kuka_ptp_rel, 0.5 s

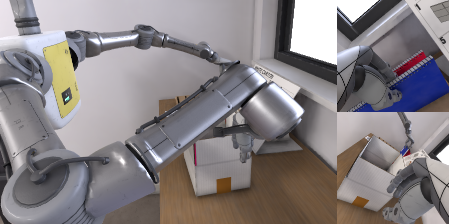R joints 40 65 -25 98 115 -72 -51, 618 -298 1022, 4 26 -97, 15 95 26, 29, tips 15 28 134, 25 74 135, 7 74 136, -11 74 131. L joints 73 62 -92 56 100 -23 8, 840 542 960, 17 -1 -99, -98 3 -17, 4, tips 16 -38 134, 25 -58 135, 6 -58 135, -12 -59 131. Torso joints 752. Base. Camera 429 -822 1365, 3 92 -38, 99 -7 -9

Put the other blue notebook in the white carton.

R: PTP_REL {A1 0.05, A2 -0.07, A3 -0.05, A4 -0.11, A5 -0.03, A6 -0.03, A7 -0.03}
R: GRIP(29.7)
L: PTP_REL {A1 10.21, A2 3.86, A3 1.59, A4 0.73, A5 3.58, A6 -17.33, A7 -3.11}
L: GRIP(0.0)
L: SET_thumb({thumb_x -1.2, thumb_y 0.5, thumb_z 0.2})
L: SET_index({index_x 0.3, index_y 1.1, index_z -0.5})
L: SET_middle({middle_x 0.8, middle_y 1.7, middle_z -0.9})
